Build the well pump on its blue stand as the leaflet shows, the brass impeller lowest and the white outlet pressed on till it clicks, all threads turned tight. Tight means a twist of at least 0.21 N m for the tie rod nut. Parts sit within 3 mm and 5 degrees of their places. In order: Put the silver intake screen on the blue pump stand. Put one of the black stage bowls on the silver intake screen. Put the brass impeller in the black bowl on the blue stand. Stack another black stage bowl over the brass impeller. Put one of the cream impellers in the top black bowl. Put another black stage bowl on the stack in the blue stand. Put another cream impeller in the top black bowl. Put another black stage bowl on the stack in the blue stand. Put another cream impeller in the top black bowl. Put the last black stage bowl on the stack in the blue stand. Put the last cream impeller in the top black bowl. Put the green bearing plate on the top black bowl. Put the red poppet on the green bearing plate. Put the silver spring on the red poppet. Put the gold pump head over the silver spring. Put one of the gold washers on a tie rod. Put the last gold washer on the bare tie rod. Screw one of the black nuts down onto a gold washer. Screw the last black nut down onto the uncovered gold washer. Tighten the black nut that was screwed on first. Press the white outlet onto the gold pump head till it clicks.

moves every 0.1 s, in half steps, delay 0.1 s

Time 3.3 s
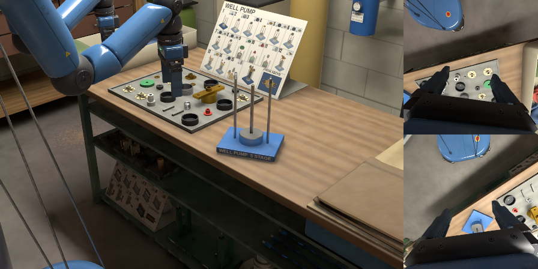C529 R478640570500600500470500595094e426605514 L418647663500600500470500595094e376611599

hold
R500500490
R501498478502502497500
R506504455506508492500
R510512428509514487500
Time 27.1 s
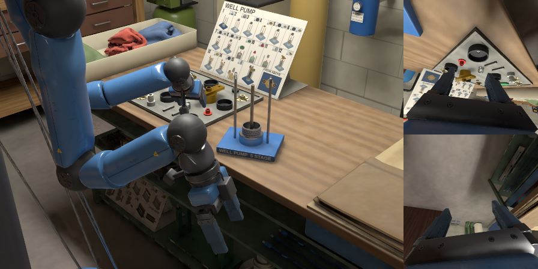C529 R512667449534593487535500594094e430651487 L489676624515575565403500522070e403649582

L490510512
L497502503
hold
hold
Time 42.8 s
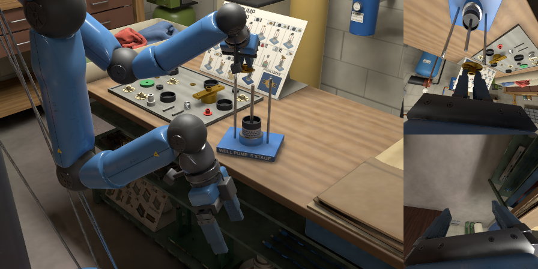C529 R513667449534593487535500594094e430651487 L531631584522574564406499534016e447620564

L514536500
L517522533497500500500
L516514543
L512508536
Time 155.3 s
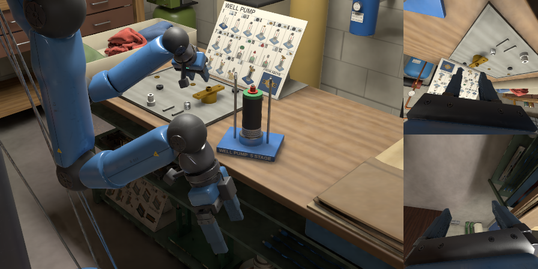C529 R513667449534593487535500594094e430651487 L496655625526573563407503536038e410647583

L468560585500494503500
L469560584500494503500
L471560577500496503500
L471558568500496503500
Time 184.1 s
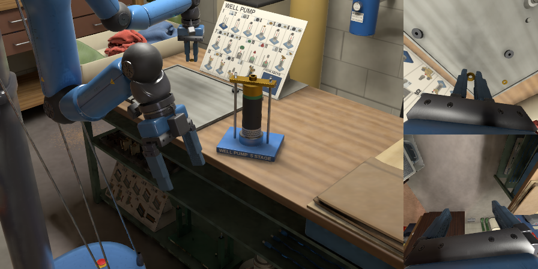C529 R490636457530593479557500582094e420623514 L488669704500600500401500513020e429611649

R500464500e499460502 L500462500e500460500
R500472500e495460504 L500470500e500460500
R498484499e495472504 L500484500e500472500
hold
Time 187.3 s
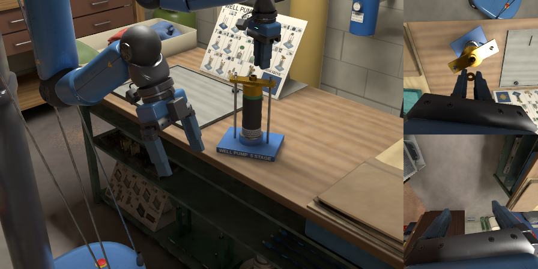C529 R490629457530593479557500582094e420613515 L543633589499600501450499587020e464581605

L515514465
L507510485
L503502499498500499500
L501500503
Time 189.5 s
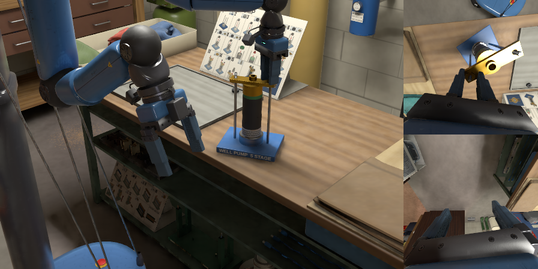C529 R490629457530593479557500582094e420613515 L547641583500600500454500589030e469573601

L500490500
L500478500
L497468505500498500503
L490464515500496500500
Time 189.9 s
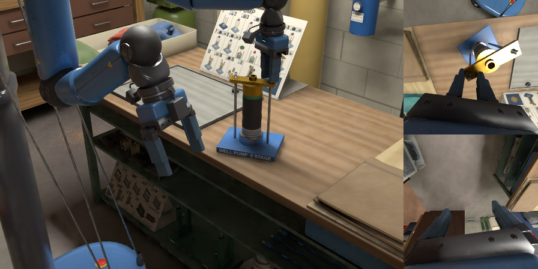C529 R490629457530593479557500582094e420613515 L547638583501600500454500589030e468574601

L479470537500492500500
L467482564499486502500
L454494584497480501500
L448504590498478499500
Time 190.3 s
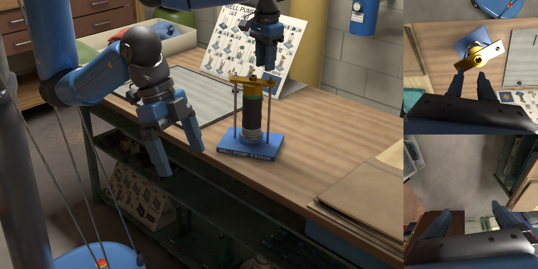C529 R490629457530593479557500582094e420613514 L543632591500600500448500585033e464581605

L445512591500476500500
L445518591500476500500
L443522587500476500500
L442526584502476501500
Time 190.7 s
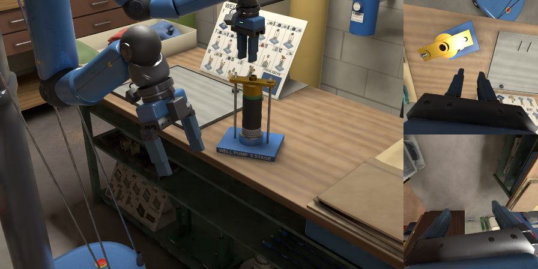C529 R490629457530593479557500582094e420613515 L530635613502600499432502573033e449596617

L442530584501474503500
L442532584500474500500
L441532583500474500500
L441532583502474501500
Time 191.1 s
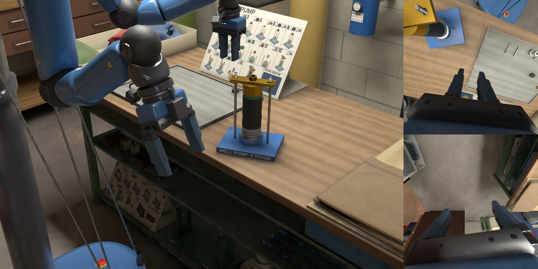C529 R490629457530593479557500582094e420613514 L518641629501600499421502561033e440601622

L441532583502474501500
L442530581502474501500
L442530581502474501500
L441530583500476500500
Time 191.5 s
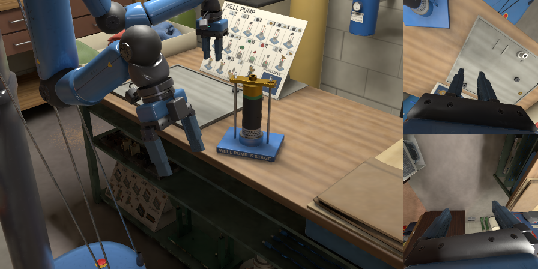C529 R490629457530593479557500582094e420613515 L505648647501600499410501544033e429606627

L441530583500476500500
L441530583502474501500
L442530584502474501500
L441530583502474501500
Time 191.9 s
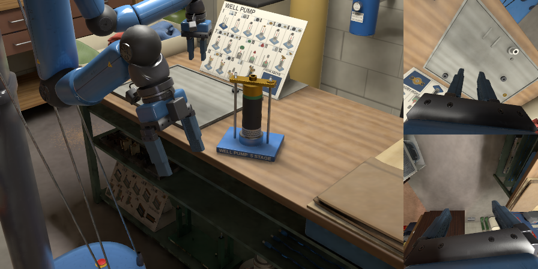C529 R490629457530593479557500582094e420613514 L492655666501600500403501526033e421608630

L442530581502476501500
L442532581500476500500
L442532581500476500500
L442532581502476501500
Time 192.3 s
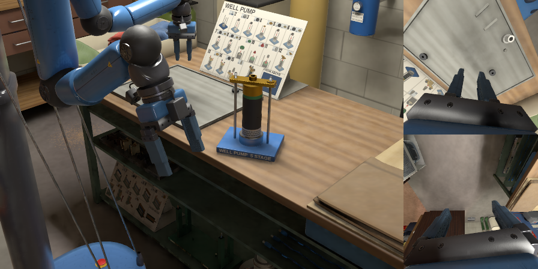C529 R490629457530593479557500582094e420613515 L479662684501600500400501507033e417609634

L443530583502478501500
L442530584502478501500
L442530584502478501500
L442534581500480500500
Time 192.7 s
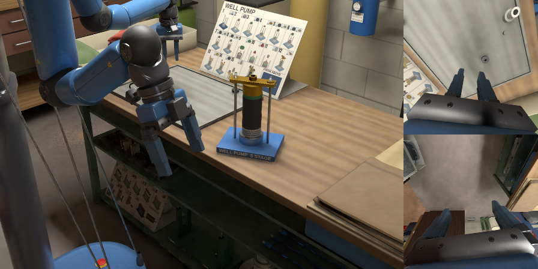C529 R490629457530593479557500582094e420613515 L467669702501600500401501489033e415608641

L447538577500484500500
L451546571502488501500
L460542555502492501500
L476532534
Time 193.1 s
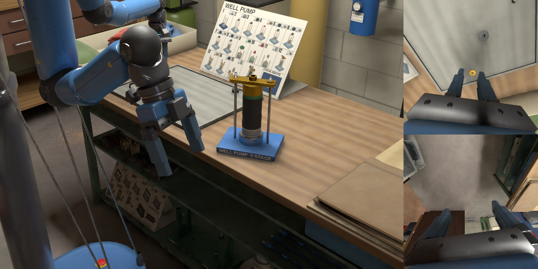C529 R490629457530593479557500582094e420613514 L455678719500600500403500477033e415604651

L489518517502498501500
L497506505
L500500500
hold
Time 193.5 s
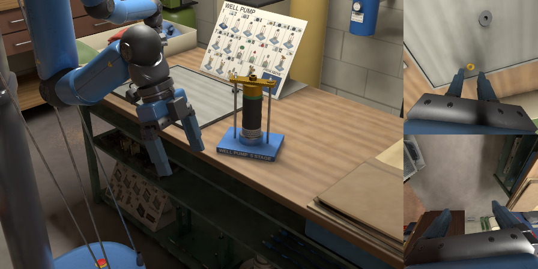C529 R490628457530593479557500582094e420613515 L451682724500600500403500474033e416602656

hold
L500512500
L500528500
L500544500
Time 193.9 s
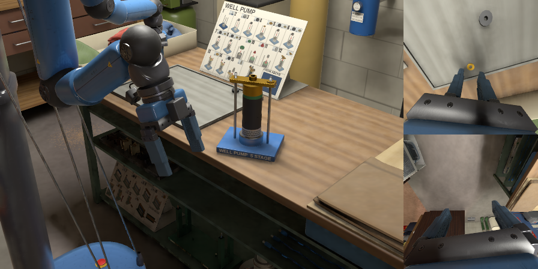C529 R490629457530593479557500582094e420613515 L451683724500600500403500474033e416602656

L502552501
L501544498
L500528500
L500514500
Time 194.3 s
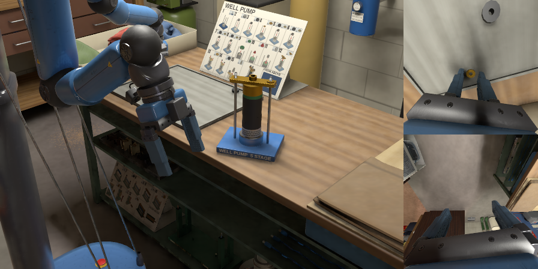C529 R490629457530593479557500582094e420613515 L451693724500600500403500474033e418599660

hold
hold
L500498500500500500481
hold
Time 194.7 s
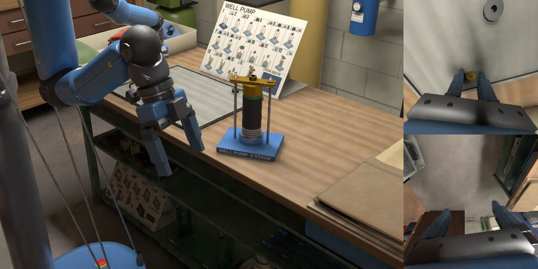C529 R490629457530593479557500582094e420613515 L451695724500600500403500474033e419598662

L500500500
hold
hold
hold
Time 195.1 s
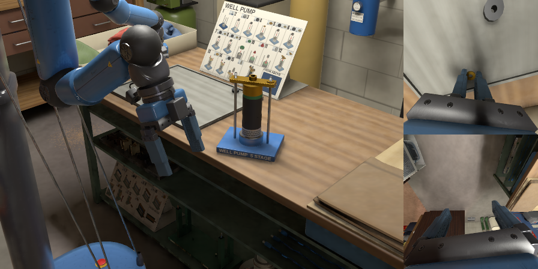C529 R490629457530593479557500582094e420613515 L451695724500600500403500474020e419598662

hold
L498500499500500500504
hold
hold
L500500500
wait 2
L500484500
L501468498
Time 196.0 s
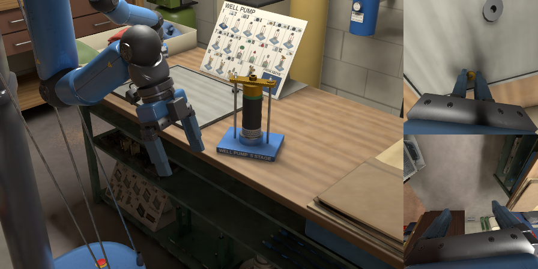C529 R490629457530593479557500582094e420613515 L451695724500600500403500474020e419598662

L507458488500502500500
L514452474500506500500
L527452449501512498500
L541456427501518498500
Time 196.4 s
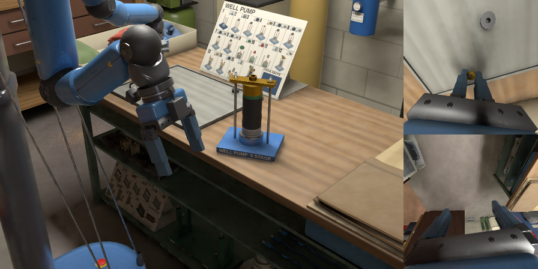C529 R490628457530593479557500582094e420613515 L453687721500600501403500477020e416603655

L549460415501520498500
L551462412501522498500
L552464410501524498500
L551464412502524497500
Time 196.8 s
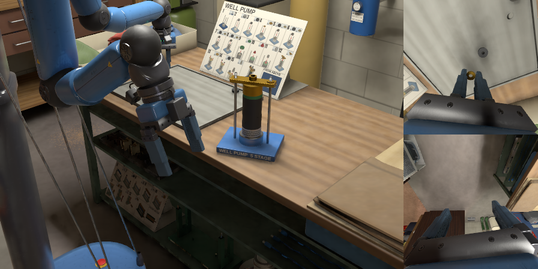C529 R490629457530593479557500582094e420613515 L463677704501600502400502491020e413608640

L551464412500524496500
L551464412500526496500
L554462411500526496500
L551462412501526498500
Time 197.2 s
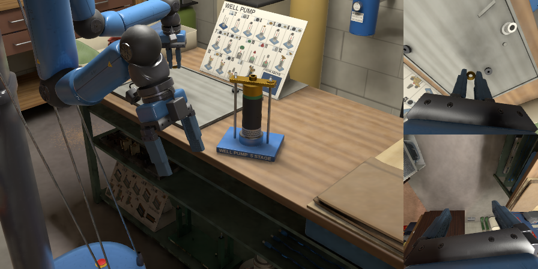C529 R490629457530593479557500582094e420613515 L474669685504600504401504510020e411611631

L551464412501526498500
L551464412499526497500
L551464412499526497500
L551462412500528496500
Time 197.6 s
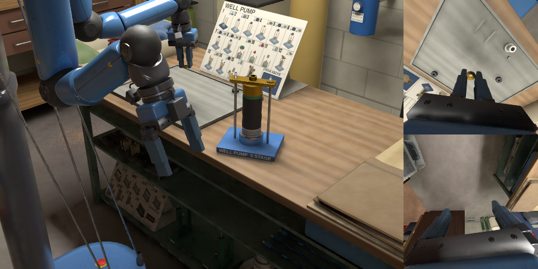C529 R490629457530593479557500582094e420613515 L486660663507600504405505531020e412611625

L551464412500528496500
L554464411499526494500
L554464411499526494500
L553466413499526494500
